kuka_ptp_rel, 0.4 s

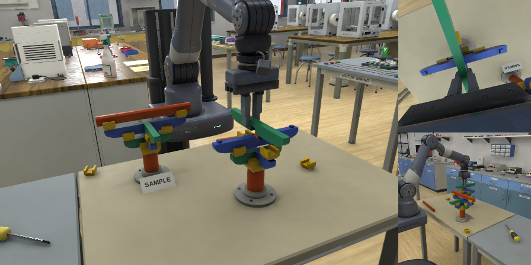R joints 1 37 70 0 73 -1, 568 -9 193, -1 0 -100, -1 -100 0, 15. Torso joints 482. Base. Camera 1136 -363 435, -86 34 -38, 38 92 -4

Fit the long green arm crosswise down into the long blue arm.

PTP_REL {A1 -0.16, A2 0.81, A3 1.01, A4 -0.03, A5 -1.74, A6 -0.34}
GRIP(0.0)
